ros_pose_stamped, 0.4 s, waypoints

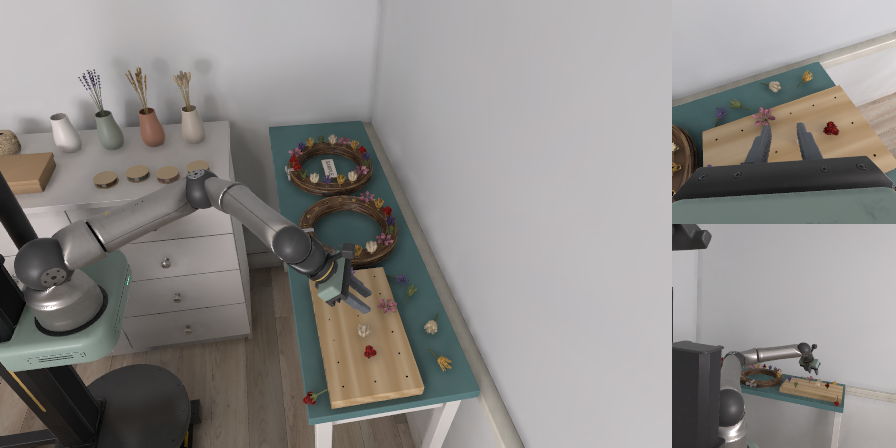R 734 -171 119, 68 -19 -71, -27 -96 0, 36. Base. Camera 541 -793 928, 14 73 -67, 98 -17 2
pose: {position: {x: 0.7341, y: -0.1714, z: 0.1190}, orientation: {x: 0.915, y: -0.127, z: 0.381, w: 0.051}}
gripper: {position: 0.0358}
base: {forward: 0.0000, left: 0.0000, turn_left: 0.000}

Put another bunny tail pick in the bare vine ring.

pose: {position: {x: 0.7263, y: -0.2045, z: 0.0990}, orientation: {x: 0.914, y: -0.133, z: 0.379, w: 0.056}}
